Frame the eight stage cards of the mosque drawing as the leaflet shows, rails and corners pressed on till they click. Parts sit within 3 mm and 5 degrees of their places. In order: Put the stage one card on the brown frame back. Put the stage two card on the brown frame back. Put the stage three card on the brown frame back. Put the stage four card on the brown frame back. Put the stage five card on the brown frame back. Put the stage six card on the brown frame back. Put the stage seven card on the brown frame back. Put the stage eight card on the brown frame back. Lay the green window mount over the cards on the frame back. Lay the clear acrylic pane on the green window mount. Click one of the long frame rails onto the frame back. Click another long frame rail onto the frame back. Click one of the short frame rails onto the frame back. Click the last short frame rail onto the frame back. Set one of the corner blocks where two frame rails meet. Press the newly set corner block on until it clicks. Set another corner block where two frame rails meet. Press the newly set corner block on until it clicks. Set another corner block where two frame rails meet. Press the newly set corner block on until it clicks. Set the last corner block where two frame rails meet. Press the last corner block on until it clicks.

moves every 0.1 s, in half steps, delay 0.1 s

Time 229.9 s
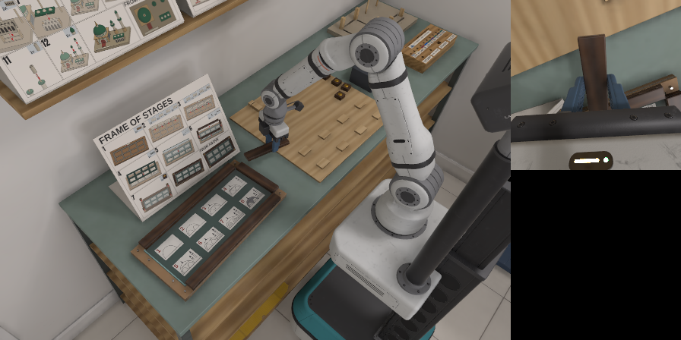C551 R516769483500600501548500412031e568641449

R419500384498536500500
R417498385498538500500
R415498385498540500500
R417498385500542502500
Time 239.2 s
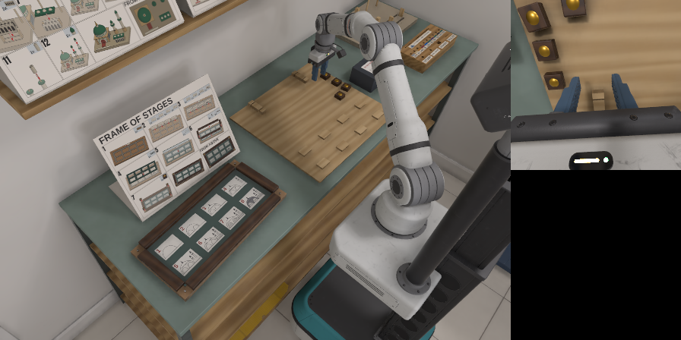C551 R567771585500600499432499427044e589676503

R542516566
R525512540
R512506519
hold
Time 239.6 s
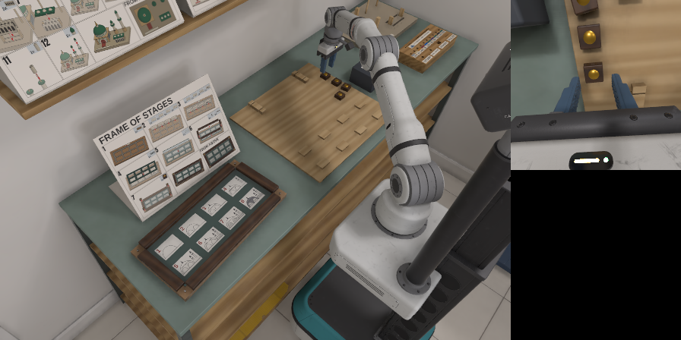C551 R576775599500600499431500427044e593691511

hold
hold
hold
R496516498
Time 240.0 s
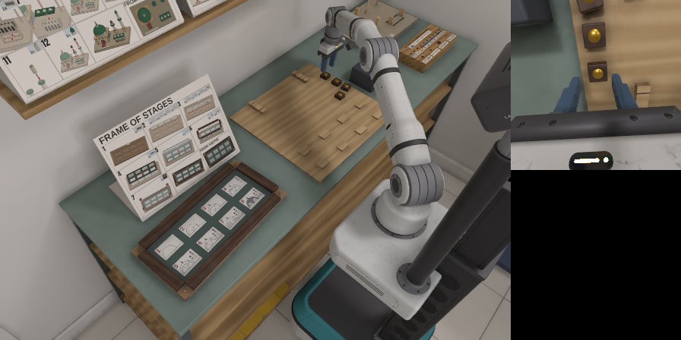C551 R577775600500600500431500427044e593692512

R496532496500498500500
R496540496
R500528500500498500475
R500516500
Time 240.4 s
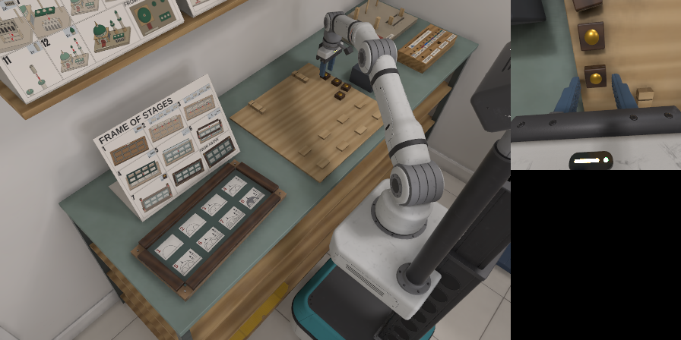C551 R576781600500600500432500427044e592694512

hold
hold
hold
hold
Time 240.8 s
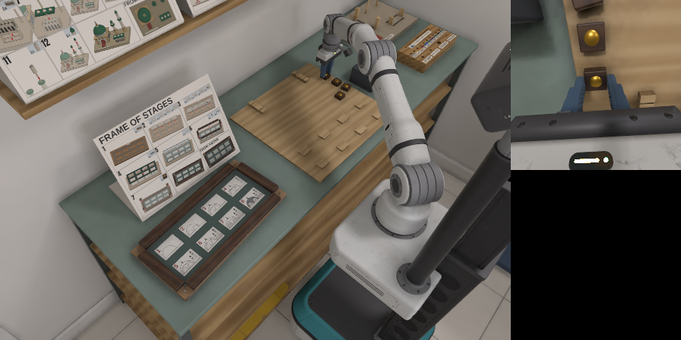C551 R576782600500600500432500426031e592695513

R500496500
R500478500
R499456494
R491438471
R479434440
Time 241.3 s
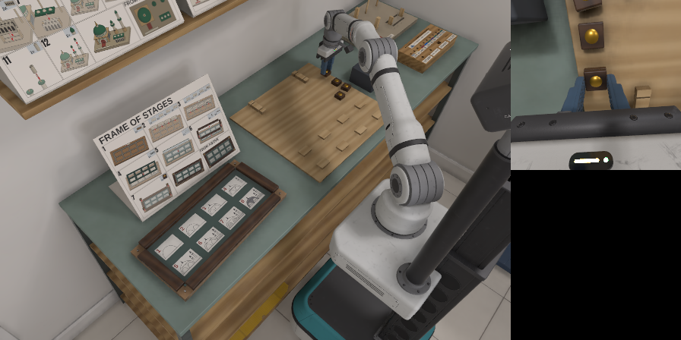C551 R576777599500600500432500426031e592693512

R467446407
R459464382
R453480370500498500500
R453488366
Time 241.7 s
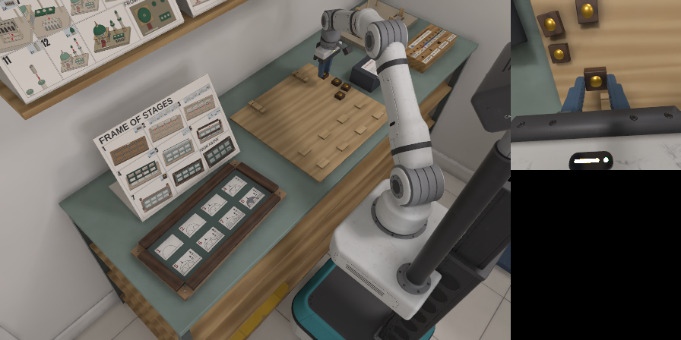C551 R569767580500600500432500426031e590671500

R453494366498498500500
R453496366498498500500
R451496367498498500500
R453496366498498500500
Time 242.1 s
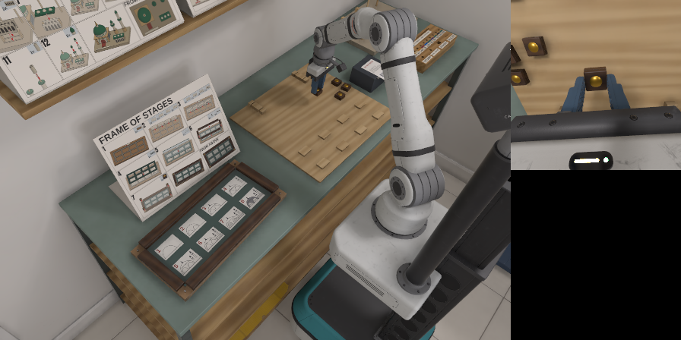C551 R560766553500600501433501425031e587654484

R453496366498498500500
R453498366498498500500
R451498367498498502500
R451496369498496502500
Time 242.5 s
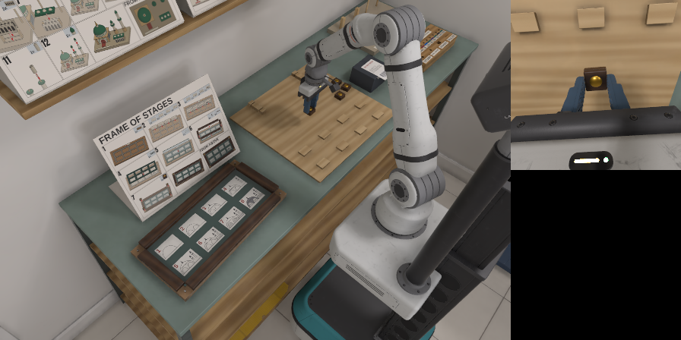C551 R551765525500600501434501424031e584643468

R451496369
R451496367
R451498367498498500500
R451496367
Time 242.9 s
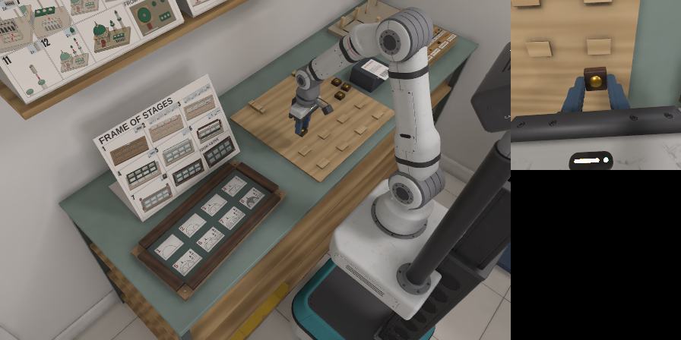C551 R542765499500600501436500423031e583637453

R451498367498498500500
R449500367
R449504367498498500500
R451510369
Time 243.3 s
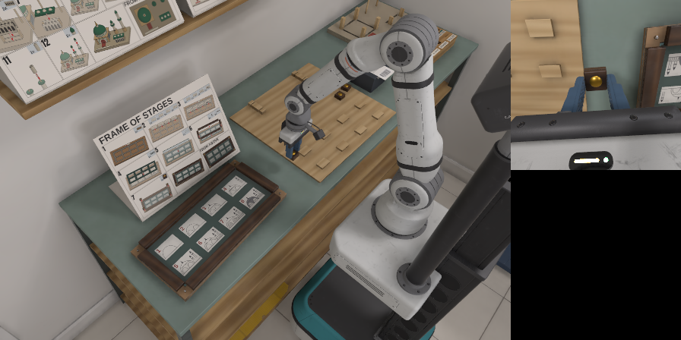C551 R533764472500600501437501423031e582633440

R456524380498498502500
R463538400498498502500
R475548438
R485546474
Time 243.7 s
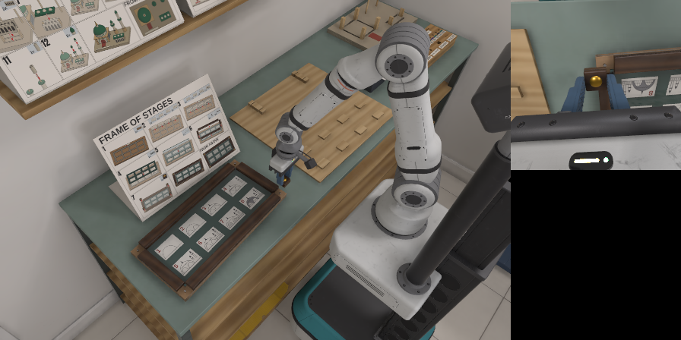C551 R526770449500600501438500422031e576633432

R493530495
R498512500
hold
hold
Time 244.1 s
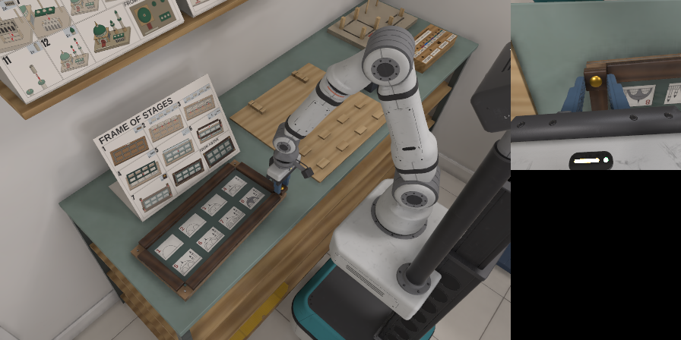C551 R525775448500600500438500422031e570636433

hold
R498502500
R500504500
R500508500
R500510498
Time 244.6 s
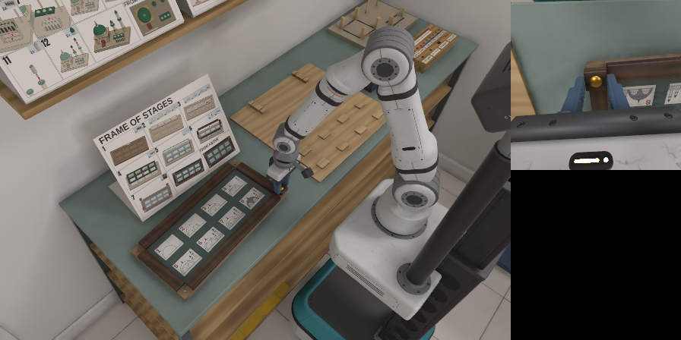C551 R525775448500600500438500422031e570636433

R498510498
R496510500
R496508500
R498508500
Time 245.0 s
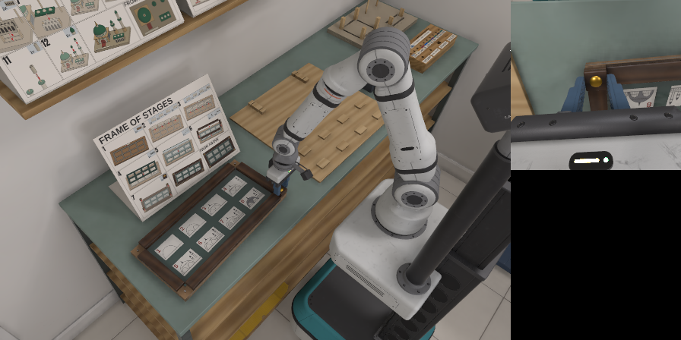C551 R525777448500600500438500422031e568637433

R500508500
R500508500
R500506500
hold
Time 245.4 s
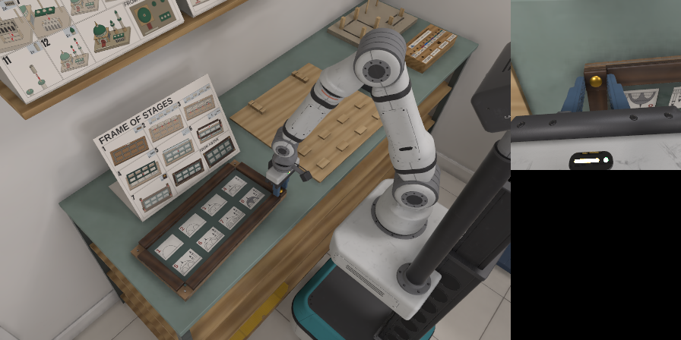C551 R524779448500600500438500422031e566638434

hold
R500502500500500500510
R500500500500500500507
hold
hold
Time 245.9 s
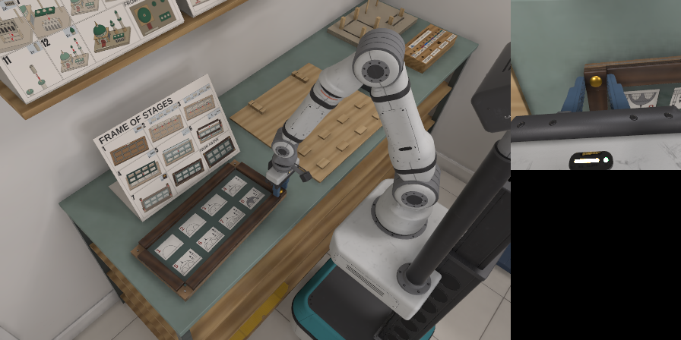C551 R524779448500600500438500422032e566638434

hold
R500496500
R500492500
R500490500
hold
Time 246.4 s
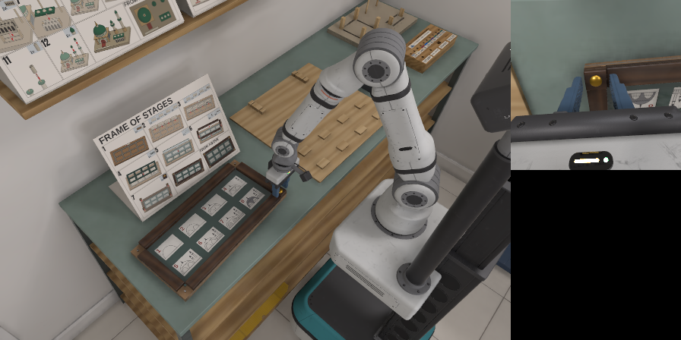C551 R524779448500600500438500422038e566638434

R500496500
hold
R500498500500500500481
hold
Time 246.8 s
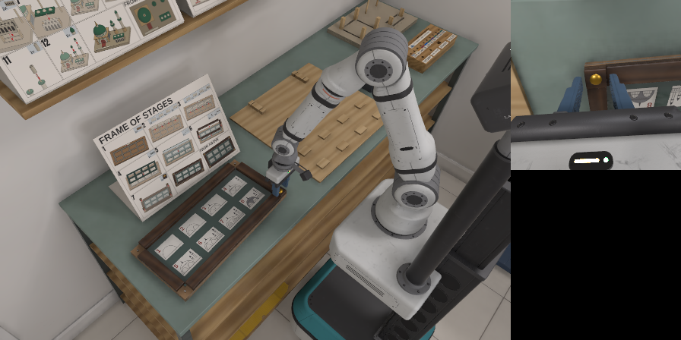C551 R524778448500600500438500422038e567638433

hold
hold
hold
hold
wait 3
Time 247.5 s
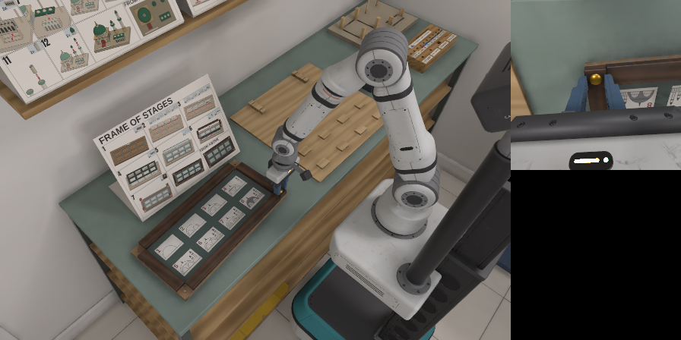C551 R524778448500600500438500422019e567638433

hold
R500502500
R500506500
R500512500
R500514500
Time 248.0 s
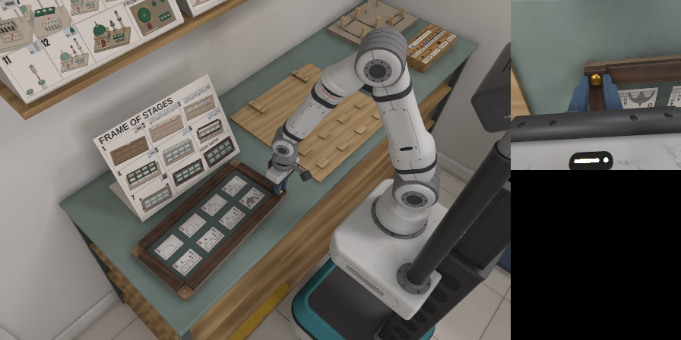C551 R524779448500600500438500422019e567638434

R500514500
R500516500
R500518500
hold
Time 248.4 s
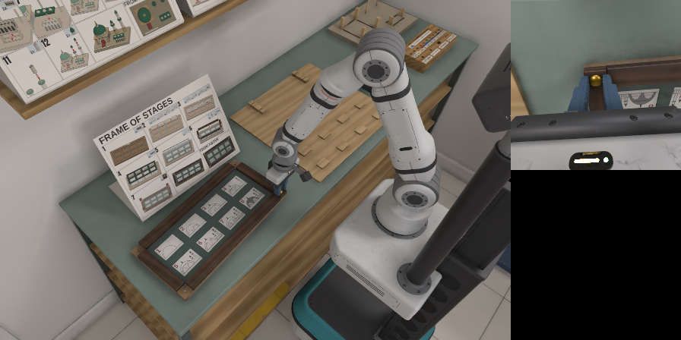C551 R524779448500600500438500422019e566638434

R500514500
R500506500
R500502500
R500496500
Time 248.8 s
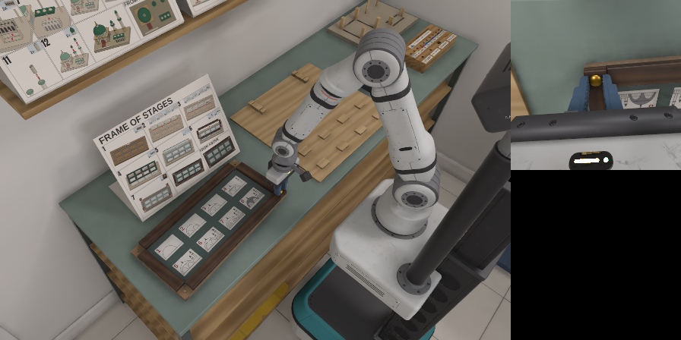C551 R524779448500600500438500422019e566638434

R500494500
hold
hold
hold
R502478502500500500525
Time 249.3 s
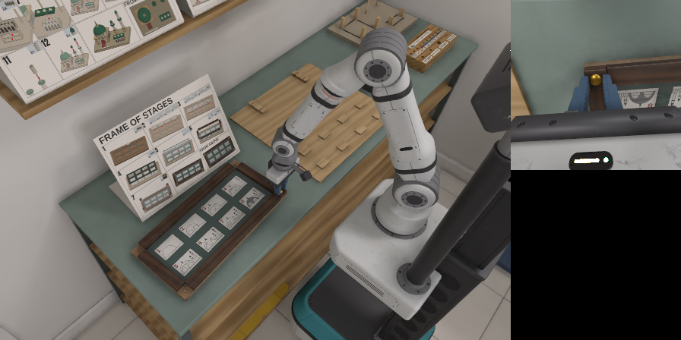C551 R524778448500600500438500422019e567638434

R505458511
R521446542
R537454578
R548468609
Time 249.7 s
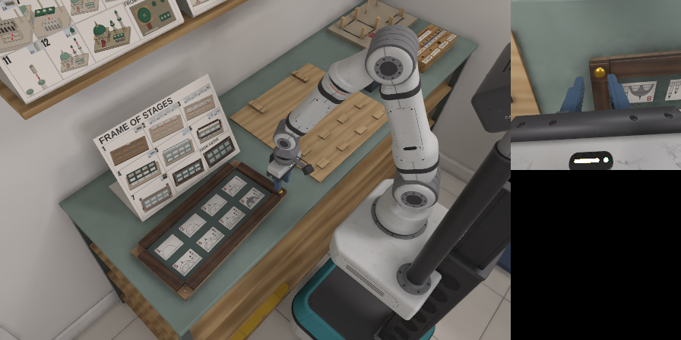C551 R526772451500600500438500422038e573635433

R556482623500502498500
R559494628
R561500630502502498500
R561504632502502500500
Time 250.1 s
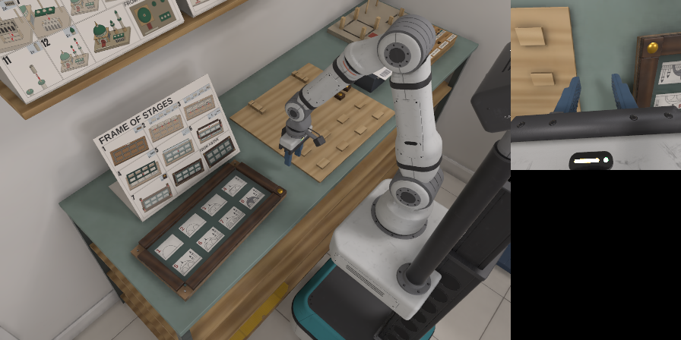C551 R536767474500600499437499422044e581634441

R561504630502502500500
R561504630502502500500
R561504630502504498500
R561504630
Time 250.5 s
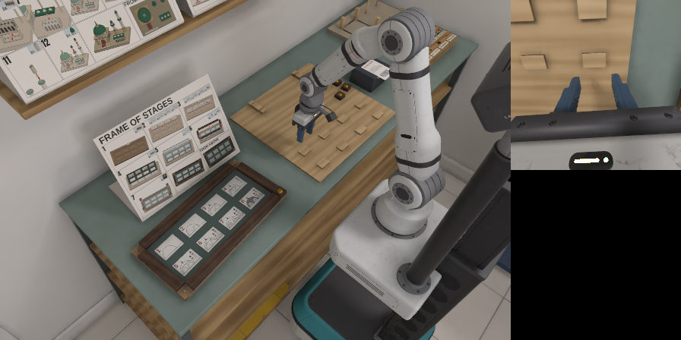C551 R547768500499600499436499423044e584637454

R559504632
R559504630502502500500
R561504630
R561506630502502498500
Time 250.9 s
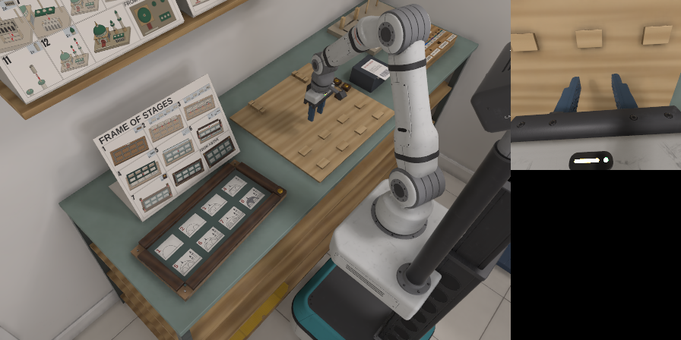C551 R558768526499600499434499424044e587643468

R561506630502502498500
R559506630502504498500
R559504630
R559506630502502500500
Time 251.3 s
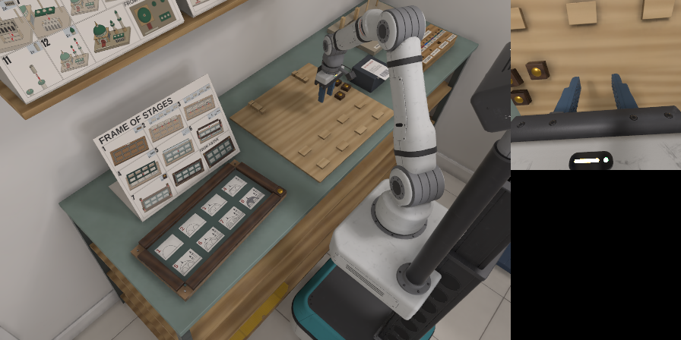C551 R570769552500600499433499426044e591652483

R559510628502502500500
R556516619
R548520605
R537522580
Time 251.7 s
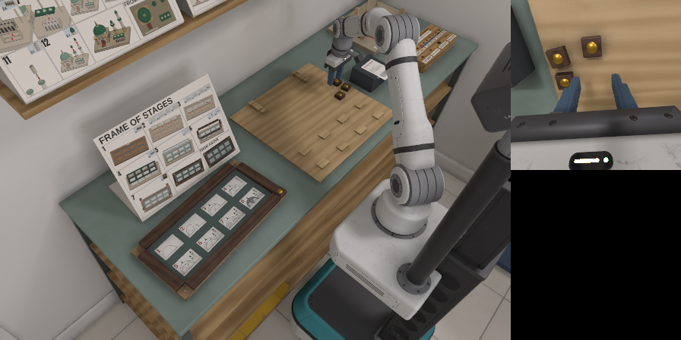C551 R581771577500600500432500427044e596666498

R524520554
R511512527
hold
R500502500
